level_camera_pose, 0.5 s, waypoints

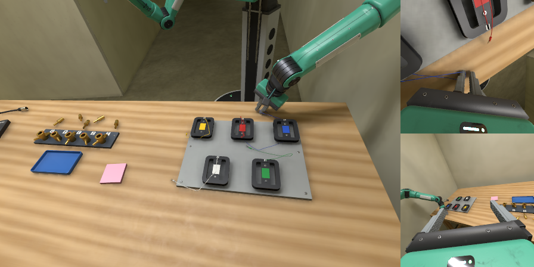R -363 181 981, 35 16 -92, -93 15 -33, 110. L 170 569 622, -27 93 25, -65 -37 67, 11. Camera 586, -10 74 67, 99 13 0
R409545495535516408407515467110 L542642405473593525435463567011

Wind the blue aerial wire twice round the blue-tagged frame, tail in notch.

R409545495535515408407515467110 L538642408471592525436462567010
